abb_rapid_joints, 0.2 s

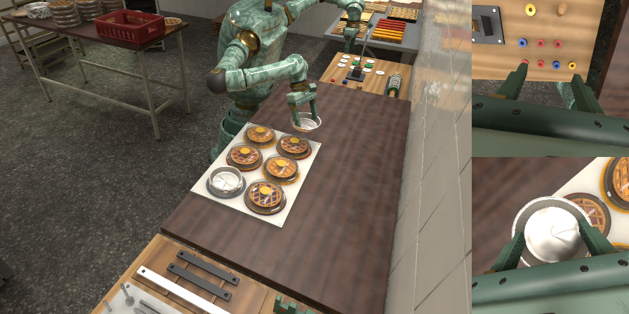R joints 69 84 -47 124 -144 105 30, 473 -434 124, 40 -18 -90, -43 -90 -2, 83. L joints 140 65 -123 113 -108 99 3, 474 333 139, 9 -1 -100, -17 -99 0, 68. Torso joints 247. Base. Camera 678 -1430 790, -35 67 -66, 89 46 0
T_ROB_R: MoveAbsJ [68.5,84.3,-47.5,123.7,-143.6,105.2,29.8], vmax, fine, tool0;
T_ROB_R: g_MoveTo 83.4;
T_ROB_L: MoveAbsJ [139.6,64.6,-122.6,112.8,-108.1,98.6,3.5], vmax, fine, tool0;
T_ROB_L: g_MoveTo 67.8;
Set_torso [246.6];
Set_base [0.0,0.0,0.0];

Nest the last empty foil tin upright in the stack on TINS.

T_ROB_R: MoveAbsJ [65.2,92.9,-47.9,121.5,-140.0,100.0,36.5], vmax, fine, tool0;
T_ROB_R: g_MoveTo 86.8;
T_ROB_L: MoveAbsJ [139.6,64.5,-122.6,112.8,-108.1,98.6,3.5], vmax, fine, tool0;
Set_base [0.0,0.1,0.0];
